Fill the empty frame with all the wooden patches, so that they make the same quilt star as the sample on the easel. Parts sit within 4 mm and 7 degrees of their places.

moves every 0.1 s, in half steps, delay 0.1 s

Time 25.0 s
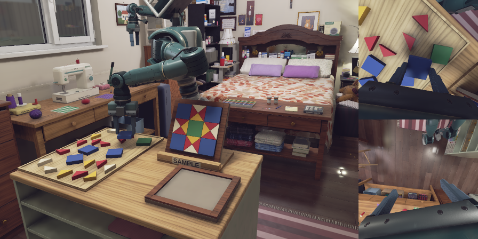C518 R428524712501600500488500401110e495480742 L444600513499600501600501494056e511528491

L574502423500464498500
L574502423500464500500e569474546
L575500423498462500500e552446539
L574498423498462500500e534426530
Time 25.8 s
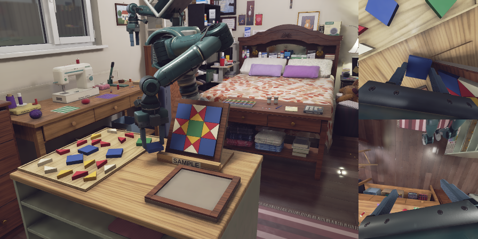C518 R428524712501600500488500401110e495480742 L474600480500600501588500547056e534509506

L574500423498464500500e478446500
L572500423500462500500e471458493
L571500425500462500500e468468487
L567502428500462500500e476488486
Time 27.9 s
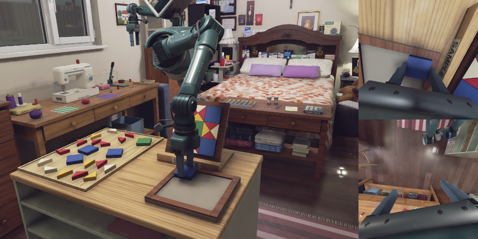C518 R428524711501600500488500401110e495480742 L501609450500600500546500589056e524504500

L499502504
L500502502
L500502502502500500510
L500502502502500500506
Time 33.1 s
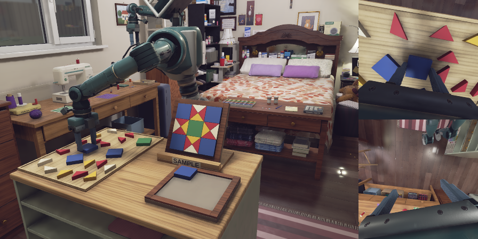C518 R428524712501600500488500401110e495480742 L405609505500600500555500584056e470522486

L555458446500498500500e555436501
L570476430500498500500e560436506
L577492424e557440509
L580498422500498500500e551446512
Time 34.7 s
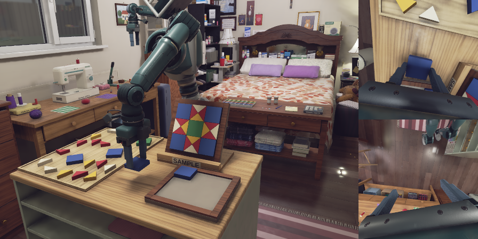C518 R428524712501600500488500401110e495480742 L465600446500600500549500587056e504500492

L577504426
L573506429500498500500
L560512441498498500500
L548518453
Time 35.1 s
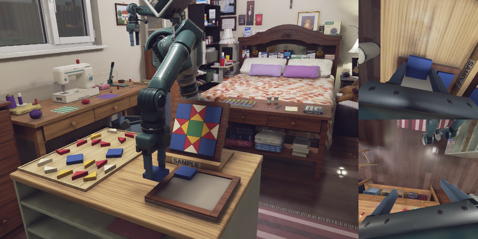C518 R428524712501600500488500401110e495480742 L481601431500600501548499588056e506507490

L529522470498498498500
L515520484
L505514495
hold
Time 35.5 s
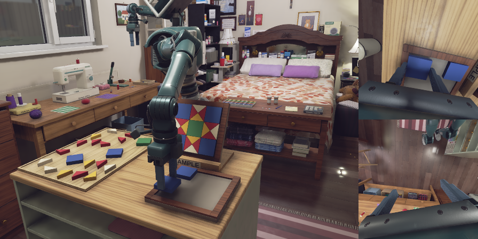C518 R428524712501600500488500401110e495480742 L487604424500600500546500589056e503515489

hold
hold
L500502500
L500506500
L498518500
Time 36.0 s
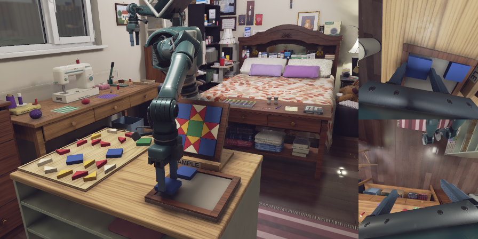C518 R428524712501600500488500401110e495480742 L488606424501600500546500589056e503515488

L498524500
L496520499
L496508499
L496502499500500502500
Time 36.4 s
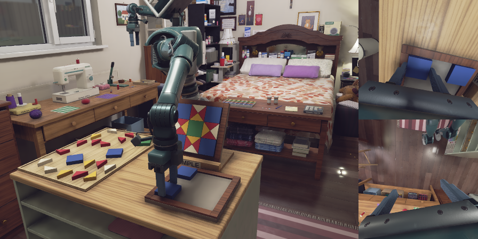C518 R428524712501600500488500401110e495480742 L487609424501600500546500589056e502518488

L498502500
hold
L500502500500500500510
L500500500500500500506
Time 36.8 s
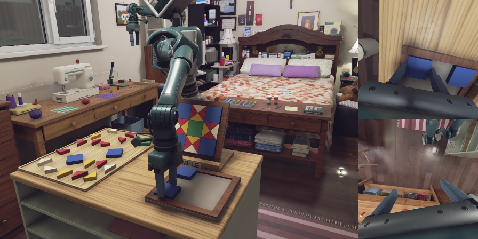C518 R428524712501600500488500401110e495480742 L487610424500600500546500589056e502518488

L500500500
hold
hold
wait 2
L494482501
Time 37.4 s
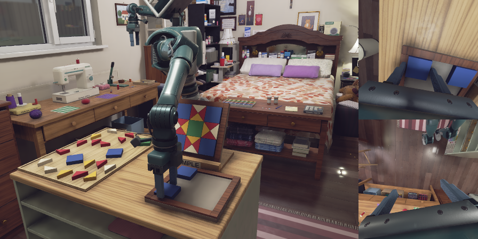C518 R428524712501600500488500401110e495480742 L487610424500600500546500589062e502518488

L483466505500498500475
L459464516
L433474525500498500500
L409486534e484476499
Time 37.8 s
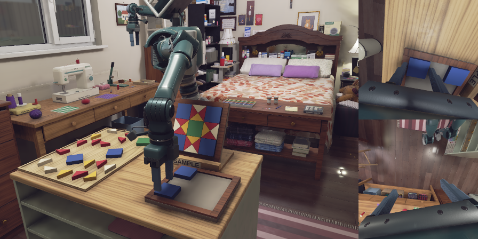C518 R428524712501600500488500401110e495480742 L483605425500600500545500589052e502513488

L398494538502498500500
L394498541502496500500
L394500541500496500500
L394500539
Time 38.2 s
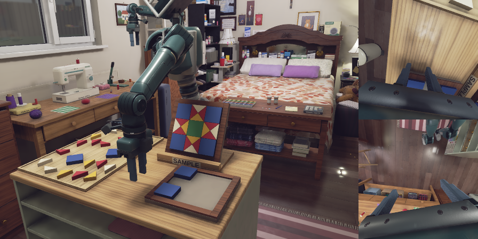C518 R428524712501600500488500401110e495481742 L463603433500600500544500590037e497509488

L394500539500498500500
L394500541500496500500
L394500541
L394500539500498500500
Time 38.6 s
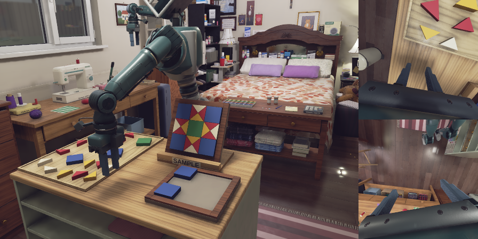C518 R428524712501600500488500401110e495480742 L441603441500600500542500591037e488510487

L394500539500498500500
L394500539500496500500
L396500540
L394500539500498502500
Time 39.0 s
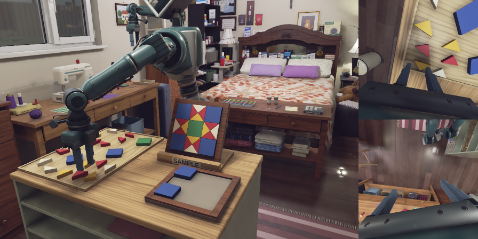C518 R428524712501600500488500401110e495481742 L422603449501600500540500591037e477517486

L394500539500496502500
L396502540
L402506539500498500500e417542523
L418514531500498500500
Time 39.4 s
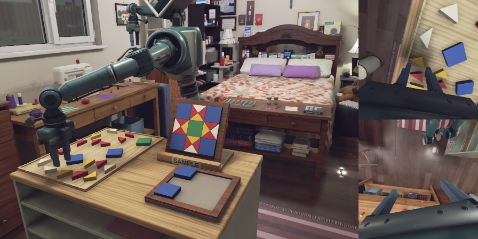C518 R428524712501600500488500401110e495481742 L397603458500600500538500593037e463528488

L435516524
L461524514500498500500
L481522507
L494514501
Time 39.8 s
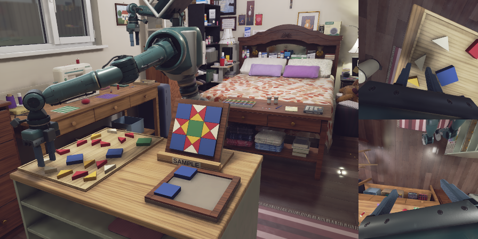C518 R428524712501600500488500401110e495481742 L383606463500600501537499593037e450534493

hold
L500502500
hold
hold
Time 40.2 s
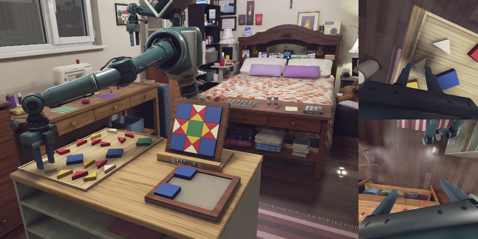C518 R428524712501600500488500401110e495481742 L383608464500600501536499593037e449535494

hold
L500510502500498500500
L499520504
L499520504
L500512500500500500485
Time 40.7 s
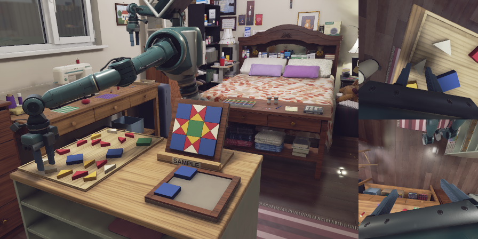C518 R428524712501600500488500401110e495481742 L382610464500600501536499593037e448536495

L500506500
L500504500
hold
hold
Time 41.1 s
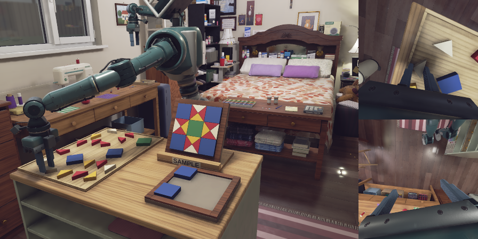C518 R428524712501600500488500401110e495481742 L382612464500600501535499593027e448536495

L500502500500500500494
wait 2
L500482500
L504462499500498500500
L528446492500484500500
L555446487500470500500
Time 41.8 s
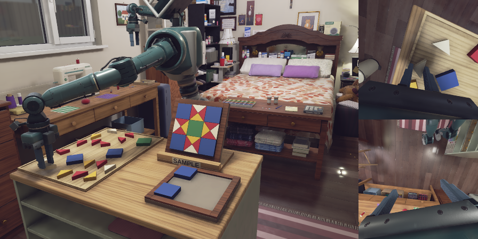C518 R428524712501600500488500401110e495481742 L383608464500600500535500594027e449535494

L584460479500462500500
L603480476500462500500
L612492474500462500500
L614498474502462500500
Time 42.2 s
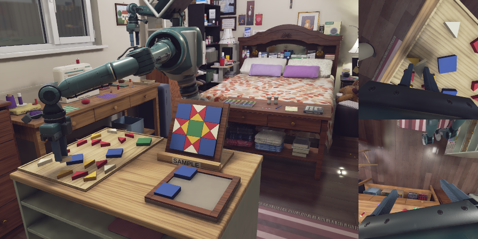C518 R428524712501600500488500401110e495481742 L401600460500600499509501600027e466526487

L614500472502462498500
L612500474502462498500
L614500472500462500500
L614500472500462500500
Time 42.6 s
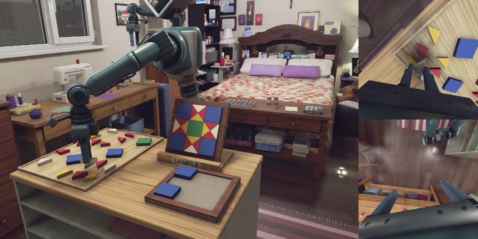C518 R428524712501600500488500401110e495481742 L425600454500600500481500598027e483514486

L614500474500462500500e563464512
L614500474500462500500e561470514
L614500474500462500500e556474515
L614500472500462498500e548478516
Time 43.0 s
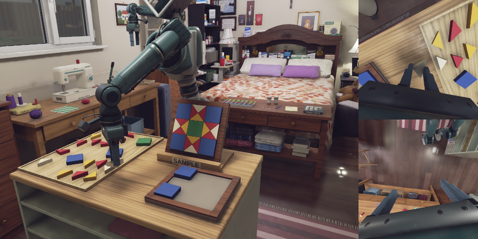C518 R428524712501600500488500401110e495480742 L449600448500600500455500589027e496505488

L612500472500462498500e548484518
L612500472500462500500
L609502475500462500500
L605504475500462500500
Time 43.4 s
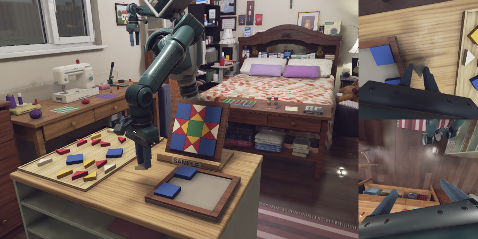C518 R428524712501600500488500401110e495481742 L472600443500600500432500573027e507502492

L589510478500462498500
L568518483500464498500
L542522491500470500500
L523522496500478500500
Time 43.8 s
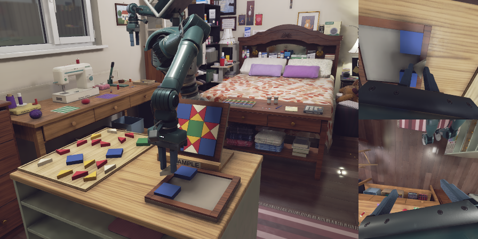C518 R428524712501600500488500401110e495480742 L488602439500600501416500555027e512502494

L509512497
hold
L500500500498500500500
hold
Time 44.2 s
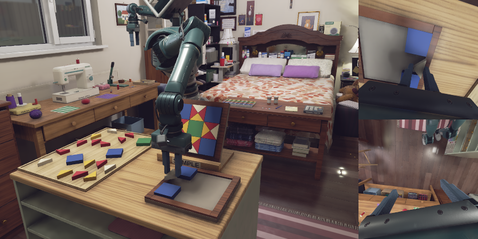C518 R428524712501600500488500401110e495480742 L491605438500600500411500546027e512504494

L500500500500500500500
hold
hold
L500504500
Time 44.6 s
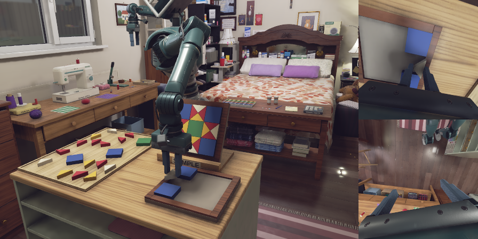C518 R428524712501600500488500401110e495480742 L491605438500600500411500546027e512504494

L500510500
L500520500
L500526500
L498520502
